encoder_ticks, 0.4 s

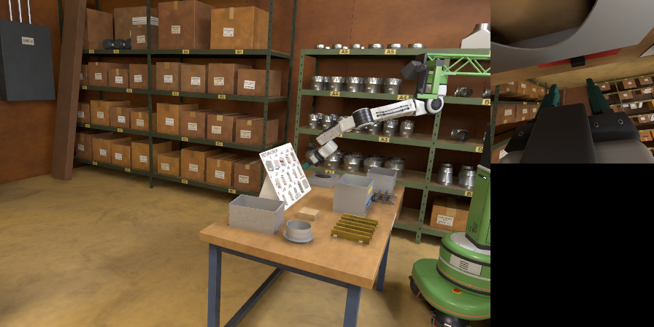R joints -21 78 116 76 -34 -35 106, 957 -192 77, 66 -25 -71, 36 93 0, 54. Torso joints 470. Base. Camera 1036 2052 604, 13 -97 -22, -99 -14 4
1814,2938,3371,2911,1664,1653,3255,54,470,0,0,2048

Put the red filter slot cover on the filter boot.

1782,2951,3385,2936,1662,1672,3265,54,470,0,0,2048
